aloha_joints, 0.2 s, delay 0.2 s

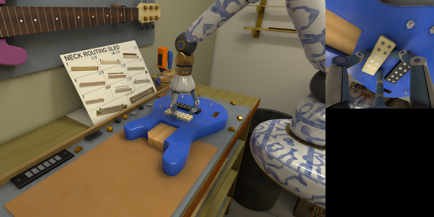R joints -29 29 -20 108 16 45 89, 490 108 75, 0 3 -100, 2 -100 -3, 62, tips 0 -40 147, 33 20 146, -33 20 147. Torso joints 591. Base. Camera 135 755 459, 50 -74 -45, -82 -57 3
[-0.505, 0.506, -0.342, 1.884, 0.271, 0.786, 1.559, 0.44, 0.000, -0.040, 0.147, 0.033, 0.020, 0.146, -0.033, 0.020, 0.147, 0.591, 0.000, 0.000, 0.000]

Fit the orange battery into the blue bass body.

[-0.515, 0.471, -0.355, 1.871, 0.253, 0.832, 1.574, 0.44, 0.000, -0.040, 0.147, 0.034, 0.020, 0.146, -0.035, 0.020, 0.147, 0.591, 0.000, 0.000, -0.001]
